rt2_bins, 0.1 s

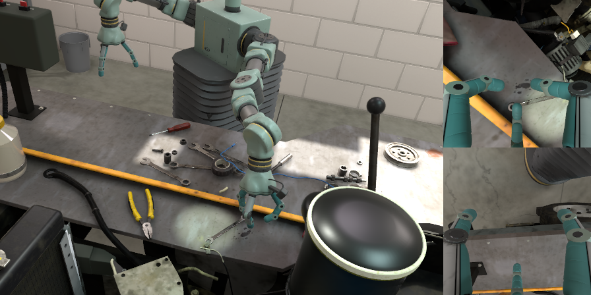R 507 -106 120, 0 0 -100, 0 100 0, 142, tips 0 -82 147, 71 41 147, -71 41 147. L 556 718 21, 20 28 -94, 89 35 29, 47, tips 0 33 136, 27 -16 134, -27 -16 134. Camera 1146 1161 796, -56 -57 -60, -75 65 9

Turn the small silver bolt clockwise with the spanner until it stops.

0 128 128 128 128 128 128 0 128 128 128 128 128 128 128 128 128 132 126 127 126 125 129 198 128 128 128 125 129 128 131 130 128
